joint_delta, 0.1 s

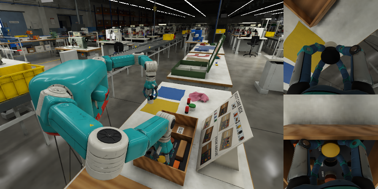R joints 73 59 -79 103 85 -76 -52, 456 -253 54, 0 0 -100, -36 93 0, 47, tips 0 -30 123, 30 0 123, 0 30 123, -31 0 123. L joints 82 51 -68 112 -88 92 -37, 411 157 167, 1 1 -100, -41 -91 -1, 39, tips 0 26 123, 26 0 123, 0 -27 122, -26 0 123. Torso joints 446. Base. Camera 380 -735 616, -3 90 -43, 100 3 -1

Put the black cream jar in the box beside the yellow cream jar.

R508504501502508495499501t500500500i499500500m500500500r500500500 L496499497500496497500486t500489496i484500494m500516494r516500494 T504 B500500500
